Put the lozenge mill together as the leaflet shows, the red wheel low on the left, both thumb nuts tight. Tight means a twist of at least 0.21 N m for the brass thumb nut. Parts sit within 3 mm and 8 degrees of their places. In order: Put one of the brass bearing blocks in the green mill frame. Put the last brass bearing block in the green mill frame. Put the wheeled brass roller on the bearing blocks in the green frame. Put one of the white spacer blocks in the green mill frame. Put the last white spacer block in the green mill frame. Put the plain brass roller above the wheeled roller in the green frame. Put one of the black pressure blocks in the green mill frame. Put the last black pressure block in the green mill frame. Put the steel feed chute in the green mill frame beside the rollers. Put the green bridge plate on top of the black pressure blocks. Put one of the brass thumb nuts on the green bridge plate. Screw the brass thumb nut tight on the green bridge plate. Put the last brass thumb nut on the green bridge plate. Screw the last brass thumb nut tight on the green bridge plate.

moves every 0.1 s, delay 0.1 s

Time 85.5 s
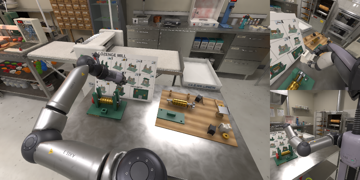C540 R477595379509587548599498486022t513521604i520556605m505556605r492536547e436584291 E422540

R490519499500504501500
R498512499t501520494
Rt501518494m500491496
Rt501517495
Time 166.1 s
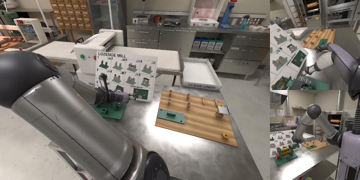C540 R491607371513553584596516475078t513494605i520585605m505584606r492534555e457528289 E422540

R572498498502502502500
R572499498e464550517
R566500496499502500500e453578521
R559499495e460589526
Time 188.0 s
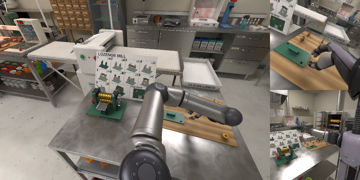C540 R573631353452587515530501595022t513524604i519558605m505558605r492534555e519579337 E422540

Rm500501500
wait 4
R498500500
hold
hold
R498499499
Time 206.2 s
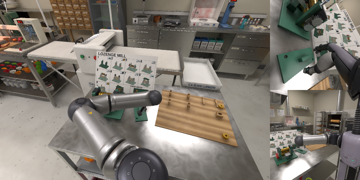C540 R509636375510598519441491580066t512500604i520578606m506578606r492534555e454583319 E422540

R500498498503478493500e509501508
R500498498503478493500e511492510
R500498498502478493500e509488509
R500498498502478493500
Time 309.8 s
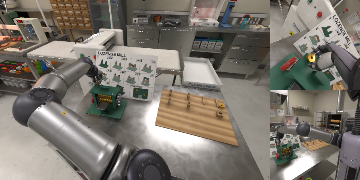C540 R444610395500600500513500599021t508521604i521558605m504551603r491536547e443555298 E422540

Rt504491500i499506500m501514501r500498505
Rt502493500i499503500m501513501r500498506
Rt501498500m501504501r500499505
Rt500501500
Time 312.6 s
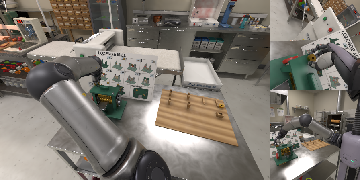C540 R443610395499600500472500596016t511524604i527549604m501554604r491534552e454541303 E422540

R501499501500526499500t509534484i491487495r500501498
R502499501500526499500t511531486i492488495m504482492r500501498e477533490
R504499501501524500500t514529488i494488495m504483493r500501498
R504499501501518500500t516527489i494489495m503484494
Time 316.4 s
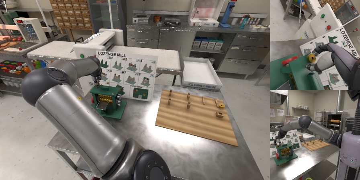C540 R444610395500600500477500597039t513513604i520565605m505565605r491534556e452543302 E422540

hold
Rt500508500i500492500m500492500
Rt500512500i500488500m500489500
Rt500511500i500489500m500488500
Rt500503500i500499500m500499500
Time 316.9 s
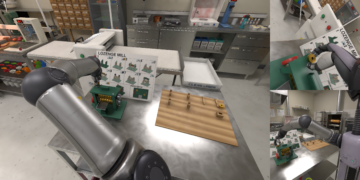C540 R444610395500600500477500597027t513519605i520559605m505559605r491534556e452543302 E422540

Rt502518494i498493497m500494496r500500498
Rt503528488i498487495m499489494
R500499499500507500500t503527489r500500497
R500498500500520500500t503527489i498484496m500488496
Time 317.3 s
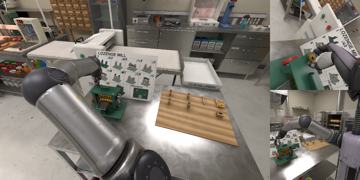C540 R444610395500600500477500597021t513523604i520557605m505555604r491534554e452543302 E422540

R500498500500528500500t503530487i498482495m500487495r500500498
R500499500500529500500t505534484i497481494m500485494r500500498
R500499499501523500500t507537480i497480492m499484492r500500498
R501499499501515500500t510538480r500500498
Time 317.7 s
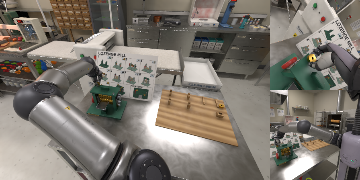C540 R444610396500600500505500600019t508523604i521555605m505554604r491534551e446551299 E422540

Rm500483492r500500498
Rr500501498
hold
Rt513536481m500484493r500501498
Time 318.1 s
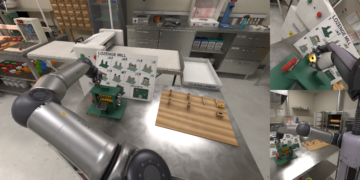C540 R444610395500600501515499599018t507524603i522554605m505554604r491535549e443555298 E422540

hold
Rt513535482i495483493m499485493r500501499
Rt513534483r500501499
R500499500500502500500
R500499500500504500500t513533484m499486494
R500499500500505500500
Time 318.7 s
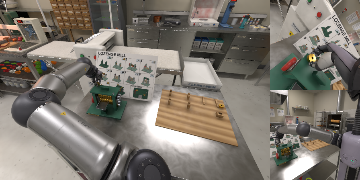C540 R444610395500600501515499599018t509524604i522555605m505554604r491536547e443555298 E422540

R500499500500505500500t514534483
hold
R500499500500503500500
hold
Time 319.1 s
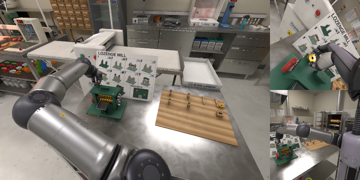C540 R444610396500600501520499598018t509524604i521555605m505554604r491536547e442556298 E422540

Rt515535482i496482492
hold
R500499500500501500500
Rt515536481i496481492m500485493
Rt516537480i496480492
hold
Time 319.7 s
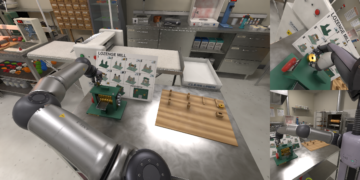C540 R444610396500600500521500598018t509524604i522555605m505554604r491536547e442557298 E422540

hold
Rt509521493i496489496m499492497
Rt499500500i499500500m499500500
Rt500499500i499502500m500501500
Rt501498500i500503500m500503500
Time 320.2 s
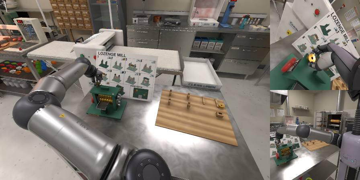C540 R444610396500600501521499598021t508521604i523555605m506555604r491536547e442557298 E422540

Rt502498500i500504500m500504500
Rt502492499i500508500m500508500r500499502
Rt503491500i499507501m500508501r500499504
Rt503494500i498505500r500499504
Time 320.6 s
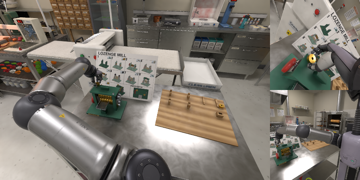C540 R444610396500600500522500598033t510516604i523562605m506561605r491536548e442557298 E422540

Rt502499500i498502500r500499505
Rt501501500m499501500r500499504
Rr500499504
hold
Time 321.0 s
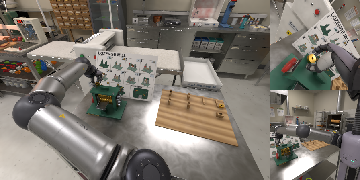C540 R444610396500600500522500598039t512513604i521565605m505565605r491534554e442557298 E422540

Ri499500500
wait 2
R501498499499480500500e511480505
R501498499499461500500
R501498499500456501500
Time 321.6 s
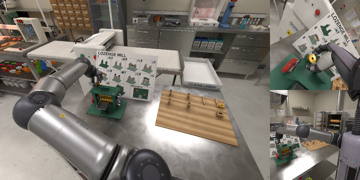C540 R444610395500600500517500599039t512513604i520565605m505565605r491534555e443556298 E422540

R501498498501465501500
R500498498501479500500
R499499498501491500500
hold
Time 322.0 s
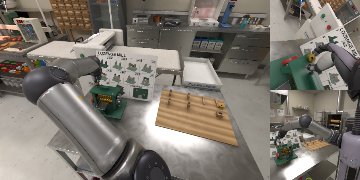C540 R444609395500600500475500597039t512513604i520565605m505565605r491534555e453542303 E422540

R500499499500500500500
hold
Rt500504500i500496500m500496500
Rt500512500i500489500m500488500
Ri500489500m500488500
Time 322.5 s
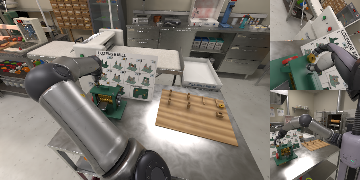C540 R444609395500600500473500596038t512514604i520564605m505564605r491534555e454541303 E422540

Rt500510500i500491500m500495500
Rt501505499i500497499m500497498
Rt502521493i498490497m500490495r500500498
Rt504533485i497483494m499483492
Rt503527489i498486495m499486494r500500497
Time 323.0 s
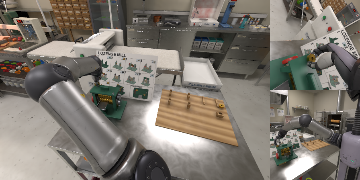C540 R444609395500600500473500596022t513522604i520557605m505556605r491534554e454541303 E422540

R501499499500501500500t503528489i498483495m500485494e496504499
R501499499500509500500i498483494r500500498
R501499499500517500500t503529488i498483494m501485494r500500498
R500499499500524500500t503530487i498482494r500500498
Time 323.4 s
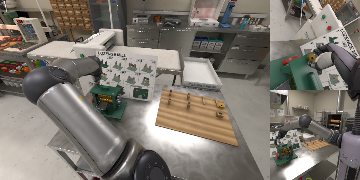C540 R444610395500600500478500598021t513522604i520557605m505555605r491534552e452543303 E422540

R500499499500526500500r500500498
R500499499500525499500t504527489i497484495m499486494r500501498
R500499499500523499500t506527489i496485495r500501498
R501499499500516500500
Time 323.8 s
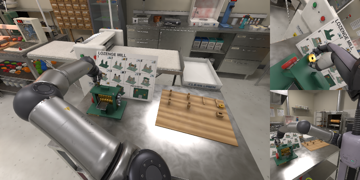C540 R444610395500600499506501600020t508523604i522555605m507555605r491535549e445551299 E422540

R501499499500510500500t510531486i496485494m498484492r500501498
Rt512534483i497483493m498482491
Rt513537480i497481492m498480490r500501499
Rt514537480
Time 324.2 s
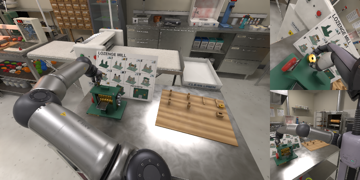C540 R444610395500600499517501598018t507523603i521554605m507554605r491536547e443556298 E422540

Rm499482491
Ri495479491m504490495
hold
R499499500501501500500t512534482m504492496
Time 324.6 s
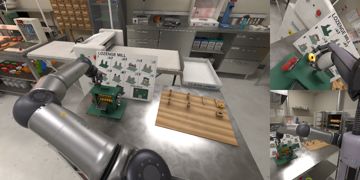C540 R444610395500600499518501598014t509525603i522556605m501548603r491536547e442556298 E422540

R498499501501503500500t511532484m502493497
R497499501501505500500
R496499501500506500500t509530486i495479492m501494498
R497499501500505501500t510529486m501495497
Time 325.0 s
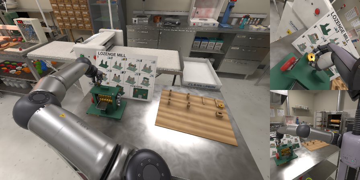C540 R444610395501600500521500598015t511525603i522556605m503548603r491536547e442557298 E422540

R497499501500504501500t510528487i495480492m501495497
Rt510528488i495480493m501496498
hold
R496499501500501500500t510529486i496479492
